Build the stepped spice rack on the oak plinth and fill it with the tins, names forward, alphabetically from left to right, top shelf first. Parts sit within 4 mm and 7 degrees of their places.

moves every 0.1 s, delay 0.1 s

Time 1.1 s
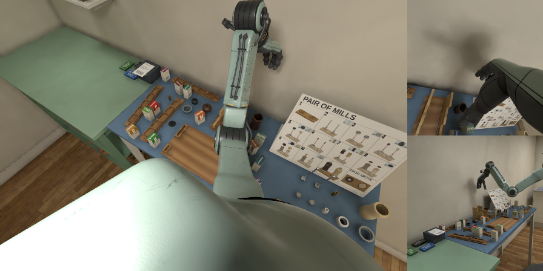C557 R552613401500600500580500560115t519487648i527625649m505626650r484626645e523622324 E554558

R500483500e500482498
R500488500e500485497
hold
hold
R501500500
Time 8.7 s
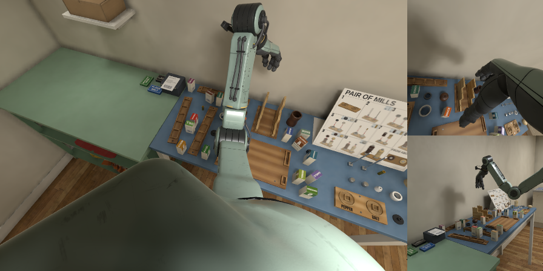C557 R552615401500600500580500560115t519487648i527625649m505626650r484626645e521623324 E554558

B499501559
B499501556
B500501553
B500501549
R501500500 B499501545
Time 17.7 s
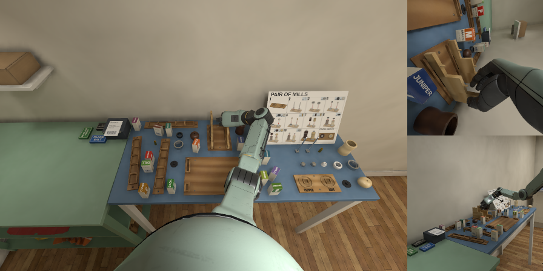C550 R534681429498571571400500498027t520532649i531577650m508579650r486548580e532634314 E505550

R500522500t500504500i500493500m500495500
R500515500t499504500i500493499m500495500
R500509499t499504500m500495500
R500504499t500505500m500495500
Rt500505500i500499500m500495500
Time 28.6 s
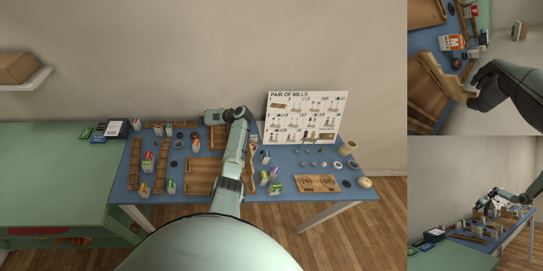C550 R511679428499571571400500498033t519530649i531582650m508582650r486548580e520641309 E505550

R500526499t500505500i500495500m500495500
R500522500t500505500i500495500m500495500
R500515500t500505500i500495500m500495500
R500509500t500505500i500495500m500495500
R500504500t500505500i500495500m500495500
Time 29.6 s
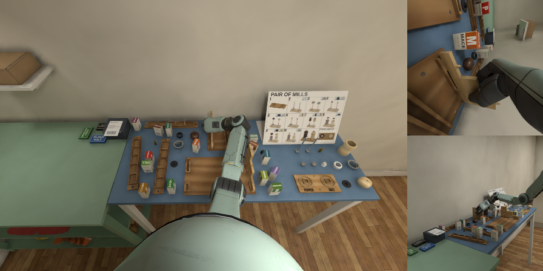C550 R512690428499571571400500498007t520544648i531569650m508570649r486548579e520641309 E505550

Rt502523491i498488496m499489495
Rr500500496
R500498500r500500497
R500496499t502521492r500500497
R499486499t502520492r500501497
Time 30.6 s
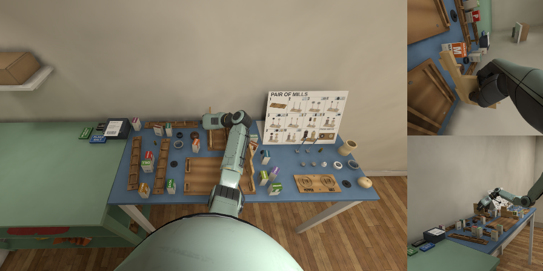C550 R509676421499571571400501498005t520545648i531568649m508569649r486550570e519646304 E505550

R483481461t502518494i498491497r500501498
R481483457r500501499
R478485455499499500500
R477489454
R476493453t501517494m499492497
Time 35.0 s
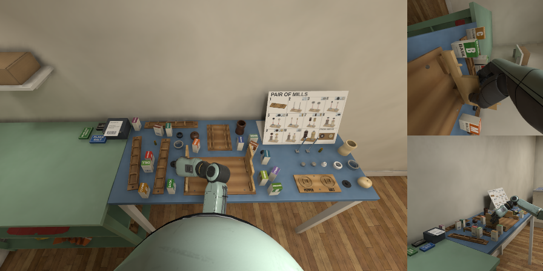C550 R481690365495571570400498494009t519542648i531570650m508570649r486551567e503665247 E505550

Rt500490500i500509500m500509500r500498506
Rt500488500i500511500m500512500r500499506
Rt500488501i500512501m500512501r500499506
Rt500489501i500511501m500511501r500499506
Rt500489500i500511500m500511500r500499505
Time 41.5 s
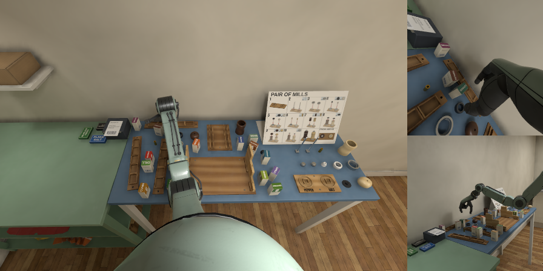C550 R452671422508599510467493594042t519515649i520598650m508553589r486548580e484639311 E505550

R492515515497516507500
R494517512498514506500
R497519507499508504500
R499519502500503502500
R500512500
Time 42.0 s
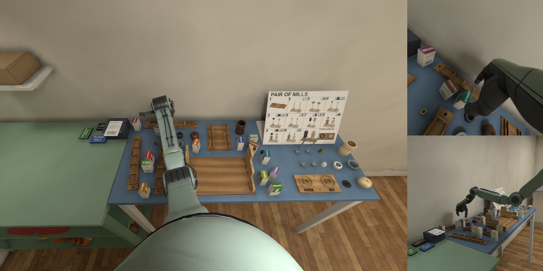C550 R448680429500600504490496599042t519515649i520598650m508553589r486548580e482635315 E505550

hold
R501501500
hold
R500500500
hold
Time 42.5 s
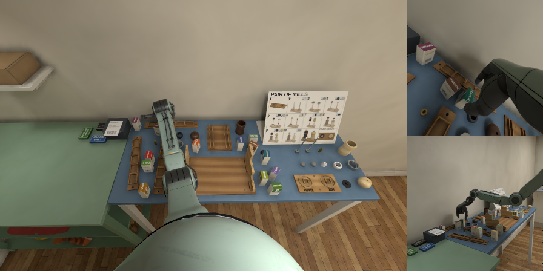C550 R448682429499600505490495599042t519515649i520598650m508553589r486548580e482636315 E505550

R500501500t500502500i500498500
R500507500t500505500i500495500
R500514499500501500500t500509500i500492500
R501518499t500511500i500490500
R500517500t500503500i500496500
R500512500t501513498i502486498m500500498r500500497
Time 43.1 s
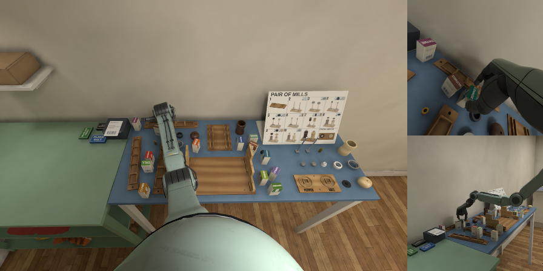C550 R448687429499600505491495599030t519523649i520590650m508553589r486548580e482636314 E505550

R500506500t503526493i504474493m500500496r500500496
Rt503534489i505466489
R500502500t503532490i504469490m500500496r500500496
Rt502530491m500500496
Rt503527493i505472492m500500496r500500497
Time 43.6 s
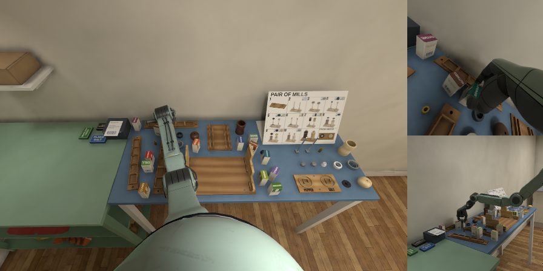C550 R448690429499600505491495599022t519528648i520585649m508553584r486548575e482636314 E505550

Rt502524494i504475494m500500496r500501497
Rt502521495i503478495m500500496r500501497
R500501500t502518496i502481496r500501497
R500498500t502515497i502483497m500500497r500501497
R500486500t501513497i502486497m500501497
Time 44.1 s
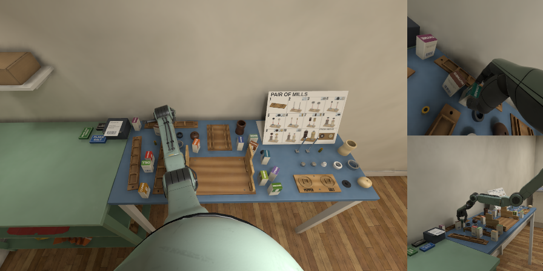C550 R448690429499600505491495599023t519527648i520585650m508553578r486550570e482636314 E505550

R500471500t501512497i502487497r500501498
R500457500t501511498i502489498r500502499
R500450500i501489498
R500450500t501515497i502486497
R499456499500499499500t501516497i502485497
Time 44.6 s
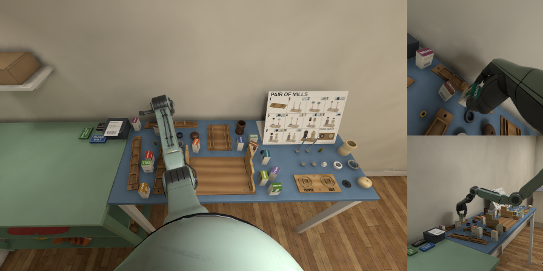C550 R448670429499600506491494599025t519526648i520585650m508554575r486552568e481634316 E505550

R496468493500495500500t501517497i502484497
R491480485500490500500
R487488478500485500500
R484492474500483500500t501514498i502485497
R482496470499482500500t501512498i502487497
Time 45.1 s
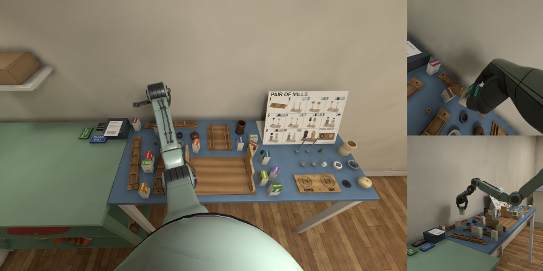C550 R445657423499600506477494597024t519527648i520585650m508554575r486552568e481635315 E505550

R480499465499482500500t501511498i502489498
R478501461500482500500t501510498i501491498
R477502458500481501500t501509498i501492498
R475504456499481501500
R475507455499482500500t501511498i502490498
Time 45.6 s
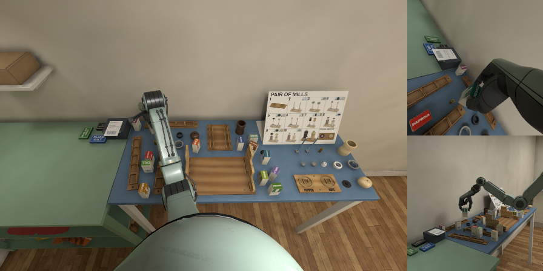C550 R432657400496600506442493581025t519526649i520585650m508554575r486552568e482645303 E505550

R475509455499483500500t501515497i502485497
R475511454499483500500t501519496i502482496
R476512454499483500500i502481496
R477513454499483500500i503482496
R476515455498482501500t502518496i503483496
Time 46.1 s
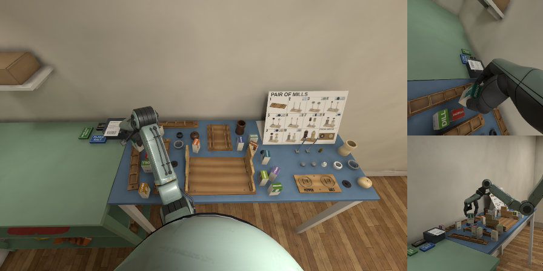C550 R420662377496600505421493561024t519526648i520585650m508554575r486552568e481651293 E505550

R477517456498482500500t501517497i502484497
R479519457499482500500t502516497i502485497
R479521459499482500500t502515497i502486497
R481522462499482500500t501513497i502487497
R484523465499482500500t501512498i502488498
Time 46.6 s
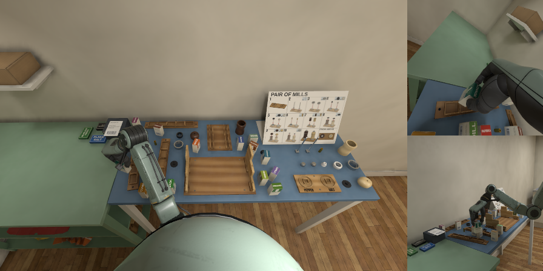C550 R407673351495600502404494527024t519526648i520585650m508554575r486552568e481657280 E505550

R486525470499482500500i501489498
R488527474499483500500t501512498
R491528482499488500500t501511498
R495527490499493500500
R499518496
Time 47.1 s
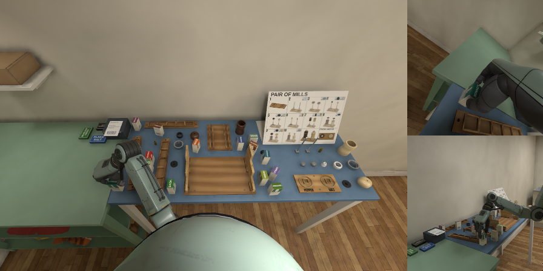C550 R400687337495600500400495499024t519526649i520585650m508554575r486552568e482658276 E505550

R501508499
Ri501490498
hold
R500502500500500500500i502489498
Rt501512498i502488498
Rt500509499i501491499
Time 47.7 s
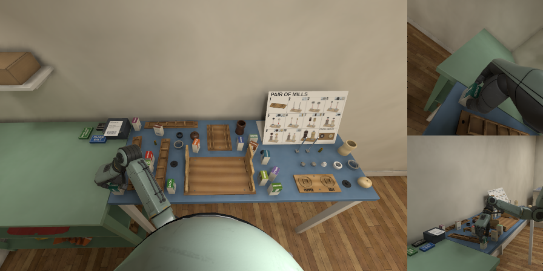C550 R400690336495600500400495497024t519526648i520585650m508554575r486552568e482659275 E505550

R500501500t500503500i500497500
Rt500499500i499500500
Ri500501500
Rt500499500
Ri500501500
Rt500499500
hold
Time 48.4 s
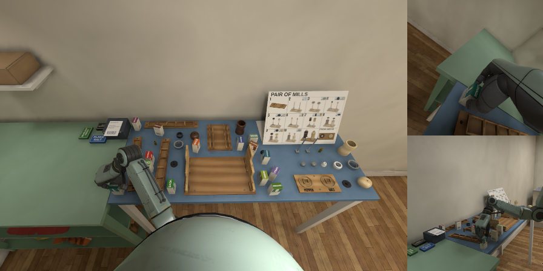C550 R400691336495600500400495497028t519524649i519587650m508554575r486552568e482659275 E505550

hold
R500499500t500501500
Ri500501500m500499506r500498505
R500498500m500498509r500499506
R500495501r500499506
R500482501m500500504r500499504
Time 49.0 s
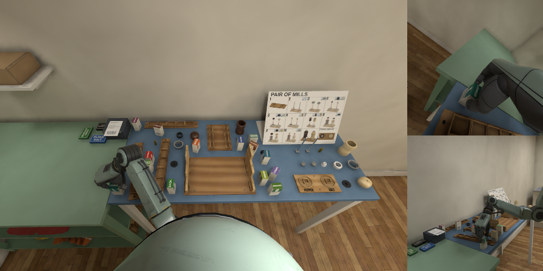C550 R400690336495600500400495497027t519524649i519588650m508552583r486551573e482658275 E505550

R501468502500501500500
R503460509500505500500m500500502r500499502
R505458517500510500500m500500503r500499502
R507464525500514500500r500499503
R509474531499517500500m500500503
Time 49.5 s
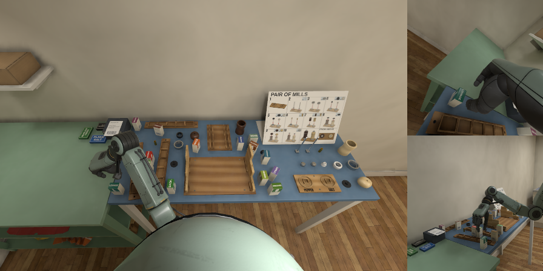C550 R402671342494600501401494508027t519524649i519589650m508552586r487549577e479656280 E505550

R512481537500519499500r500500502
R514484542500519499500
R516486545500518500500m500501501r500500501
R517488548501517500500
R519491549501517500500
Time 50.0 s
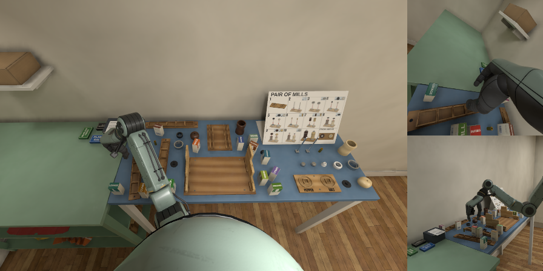C550 R409661364495600501409495542027t519524649i519589650m508552589r487549580e477651290 E505550

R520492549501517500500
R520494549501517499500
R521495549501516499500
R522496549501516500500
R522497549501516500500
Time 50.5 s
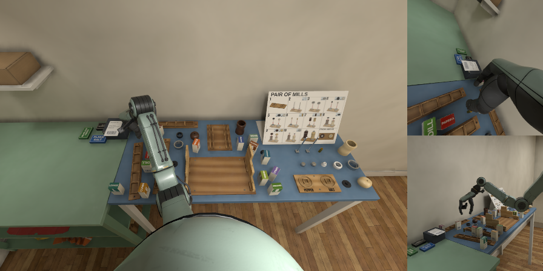C550 R421657394496600503430496571027t519524649i519589650m508553589r487549580e478642306 E505550

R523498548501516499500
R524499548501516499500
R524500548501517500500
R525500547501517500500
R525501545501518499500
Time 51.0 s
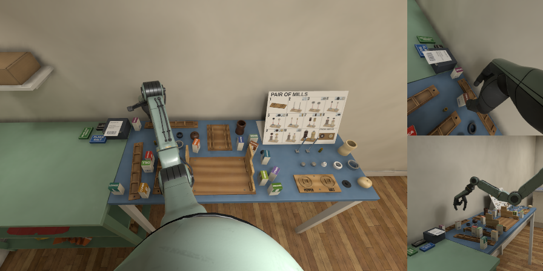C550 R433656419497600503453496588027t519524649i519589650m508553589r487549580e479633316 E505550

R524502543501518499500
R522503538501518500500
R520505534501518500500
R518508530501517499500
R515511524501515499500
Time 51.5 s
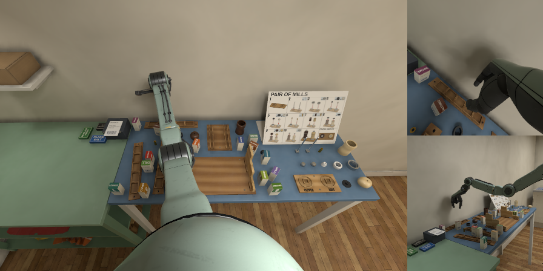C550 R446658442499600502488497599027t519524649i519589650m508553589r487549580e479616330 E505550

R509516514501510499500
R503518505
R500512500
R500504499501500500500
hold
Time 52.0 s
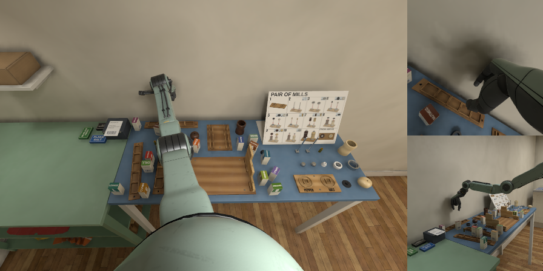C550 R449664446500600503497497600027t519524649i519589650m508553589r487549580e479613332 E505550

R500501500
hold
hold
hold
R500504500e500503500
R500511500e500510500
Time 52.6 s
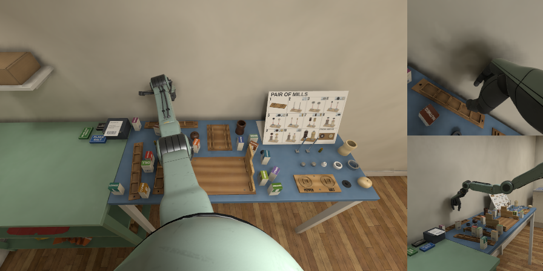C550 R449665446500600504497496600027t519524649i519589650m508553589r487549580e478613332 E505550

R500518500e500517500
R500523500e500520500
R500523500e500520500
R500520500e500519500
R500518500e500519500
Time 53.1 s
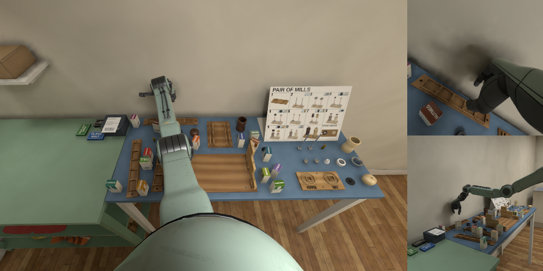C550 R449667446500600503497497600027t519524649i519589650m508553589r487549580e479613331 E505550

R500519500e500519500
R500519500e500519500
R500519500e500519500
R500518500e500519500
R500518499e500520500
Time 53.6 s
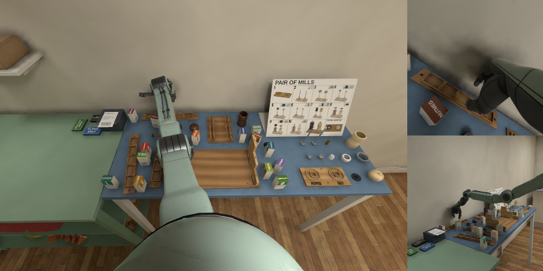C550 R449667446500600504497496600027t519524649i519589650m508553589r487549580e478614332 E505550

R500515499e500519500
R500510500e500516500
hold
hold
hold
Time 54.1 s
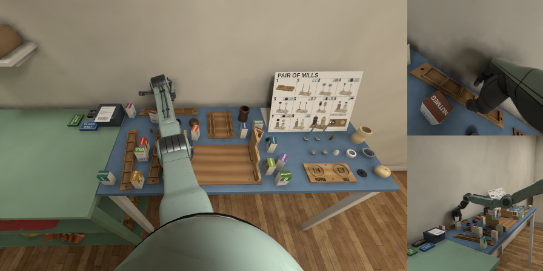C550 R449664446500600504497496600027t519524649i519589650m508553589r487549580e478613331 E505550

hold
hold
R500508500
R500515500
R500516500
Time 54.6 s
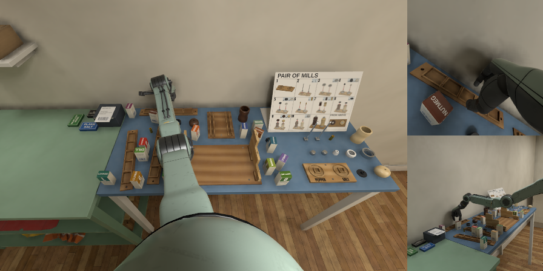C550 R449667446500600503497497600027t519524649i519589650m508553589r487549580e478613332 E505550

R500515500
R500512500
R500508500
R500506500
R500504500
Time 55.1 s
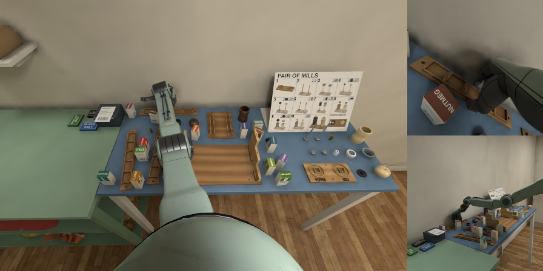C550 R449673446500600503497497600027t519524649i519589650m508553589r487549580e478613332 E505550

R500503500t501500500
hold
hold
hold
Rt501500500i500497500
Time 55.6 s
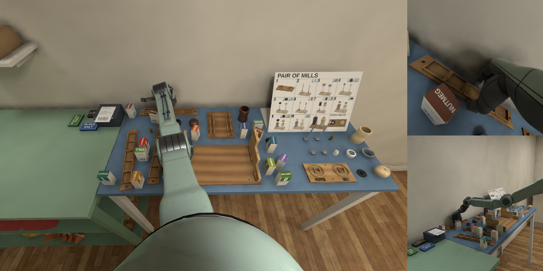C550 R449674447500600503497497600029t519523649i519589650m508553589r487549580e478612332 E505550

Rt500507499i501492499
Rm500500498r500500498
Rt500508499i501492499r500500497
Rm500500497
R501502499i501494499
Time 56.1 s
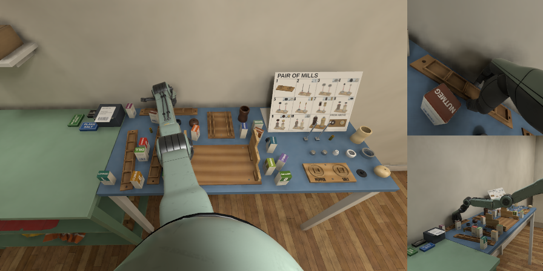C550 R449674447500600504497496600024t519526648i520585650m508553587r487549577e478612332 E505550

R501502499r500500499
R500501500t500506500i500494499
hold
R500501500
R500500499t501508499i501492499m500500499
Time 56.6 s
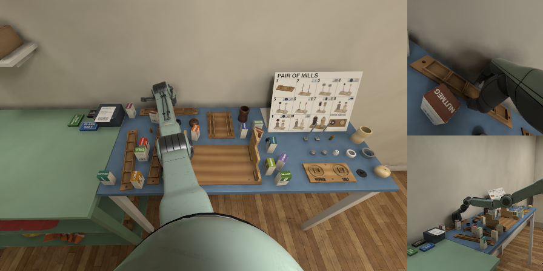C550 R449673447500600504497496600022t519528649i520584650m508553586r487549576e478612332 E505550

Rt501509498i501490498r500501499
R500499500t501510498i502489498m500500498r500501498
R500498500t501511498i502487498
R500497501m500500498r500500498
R500493501t501513497i502486497m500500498
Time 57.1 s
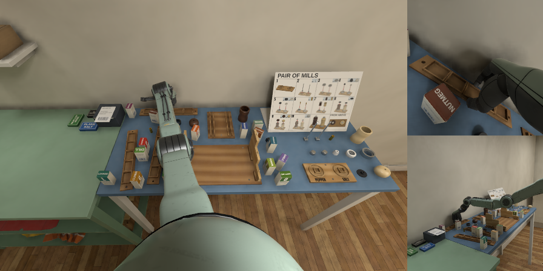C550 R449673446500600503497497600020t519528649i520583650m508553584r487550574e478613331 E505550

R500489500t501515497i502485496m500500498r500500498
R500492499t501517497i502483496m500500497r500501497
Rt501518496m500500497r500501497
Rt501516496i502485496m500500496r500501497
Rt501513497i502487497r500501497
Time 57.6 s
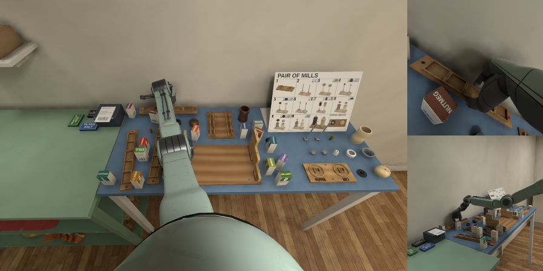C550 R449670446500600504497496600020t519529649i520582650m508553579r487551570e478613331 E505550

Rt501510498i501489498m500501497
R500495500i501490498e500495500
R500488500t501510498e500488500
R500481500t501509498i501491498e500481500
R501476499e500479500
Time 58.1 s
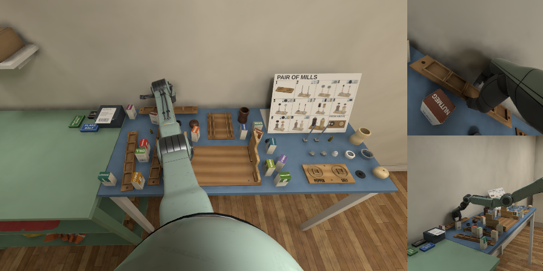C550 R449670446500600504497496600021t519528649i520583650m508554576r486551568e478613331 E505550

R501472499e500478500
R500474500t501510498i501490498e500478500
R500477501t501512498i501489498e499478501
R500480500i502488498e500480500
R500480500i502488497e500480500
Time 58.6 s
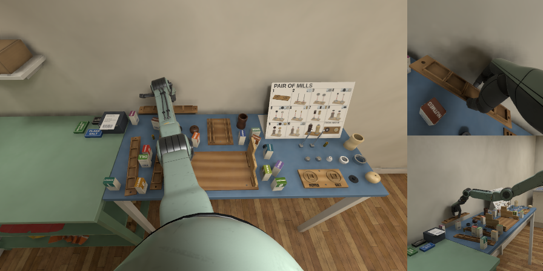C550 R449668446500600504497496600021t519528649i520583650m508554576r486551568e479613331 E505550

R500480499e500480500
R500479500t501510498i501490497e500479500
R500481500i501491498e500479500
R500488500t501512498i501489498e500481500
Rt502516497i502486497
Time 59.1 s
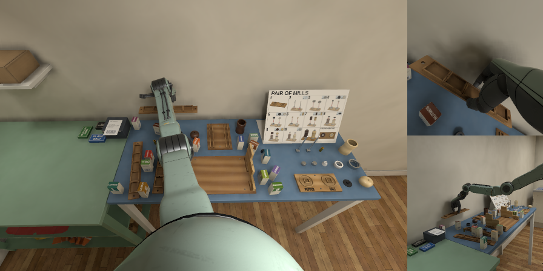C550 R449670446500600504497496600021t519528649i520583650m508554576r486551568e478613332 E505550

Ri502485497
R500499500t501514497
Rt501513497i502487497
Rt501511498i502488497
R501498498t501510498i502490498
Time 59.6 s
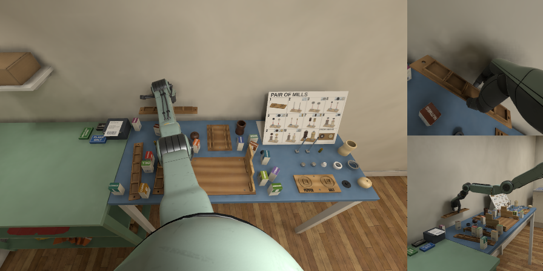C550 R449670446500600504497496600021t519528649i520582650m508554576r486551568e478613331 E505550

R506494491t501509498i501491498
R512490483
R516490477
R517491474t501511498i502489498
R518492472t501513497i502488497
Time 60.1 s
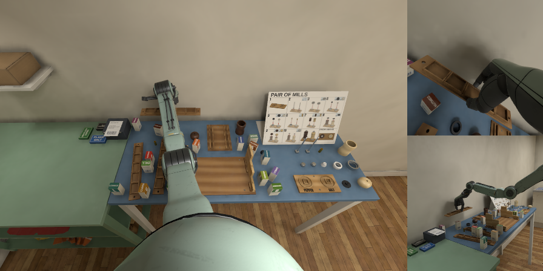C550 R454666438500600504497496600021t519528649i520582650m508554576r486551568e481623325 E505550

R521492469
R524492465t501513498
R526492461t501514497i502486497
R528493458t501516497i502484497
R529494457
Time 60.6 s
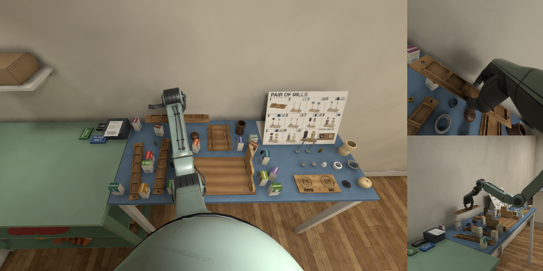C550 R467662420499600505497495600021t519528649i520582650m508554576r486551568e488640312 E505550

R529494457t501515497i501486497
R530495457t501512498i501488497r500501499
R530496457t501509499i501491498
R530497457t501507499i501493498
R529497457t501506499i501495499m500500501r500499502
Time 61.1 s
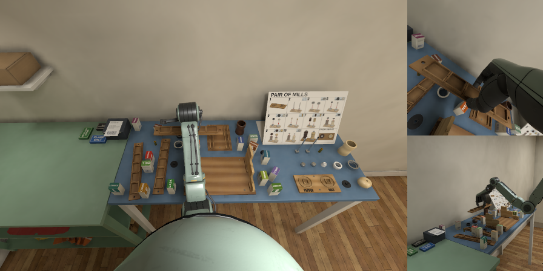C550 R485659394499600505497495600022t519527649i520582650m508554576r486552567e498654292 E505550

R529498457i501496499m500500503r500498503
R529500457i501494499m500499504r500498504
R530501457t501509498i501492498m500500502r500499502
R530502456t500510498i501490498m500500499r500501499
R530504457t500511498i501489498m500501498
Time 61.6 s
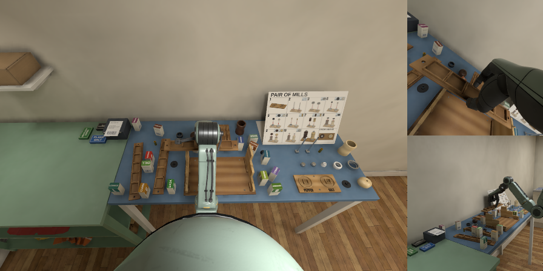C550 R501659370499600505497495600021t520528649i520583650m508553579r486550571e504661274 E505550

R530507458t501513497i502487497m500500498r500501498
R529511458m500500498r500500498
R528515459i502488497
R524522465t501512498
R519529472
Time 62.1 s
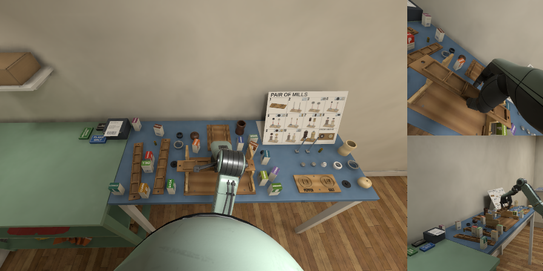C550 R516665350499600504497496600021t519528649i520582650m508554576r487551568e506665257 E505550

R512535483t501514497i501486497r500501500
R505539493
R501533499i502487497
R500523500t501513497
R500512500t501512498i502488498
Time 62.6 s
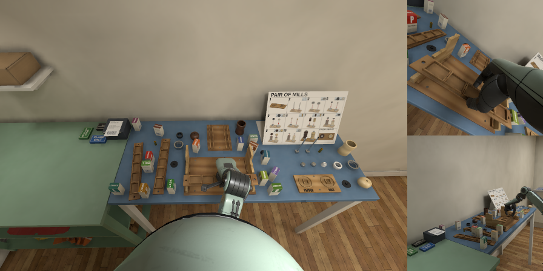C550 R520683343499600503497497600021t519528649i520582650m508554576r486552568e501665239 E505550

R500504500
R500500500i501489498
Rt501510498i501490497
Rt501508499i501492498
Rt501507499i501493499r500499501
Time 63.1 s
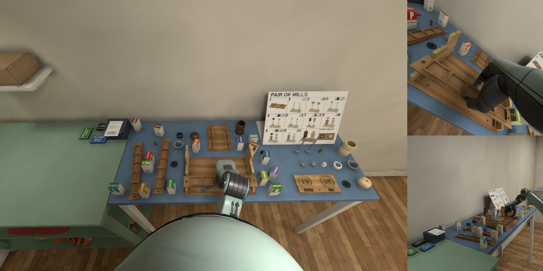C550 R520685343500600504497496600021t519528649i520582650m508554576r486552568e500665238 E505550

Rt501509498i501491498m500500501
Rt501511498i502490498
Rt500510498i501491498m500501500r500500499
Ri501490498
Rt501510498m500500499r500501499
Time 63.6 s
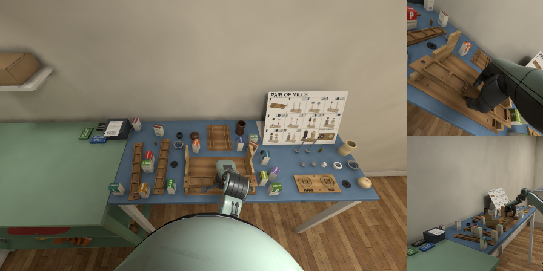C550 R520685343500600504497496600022t519528649i520582650m508554577r487551568e500665238 E505550

R500500500500500499500
R499502500500500498500
R499503500
R500504500
R500504500
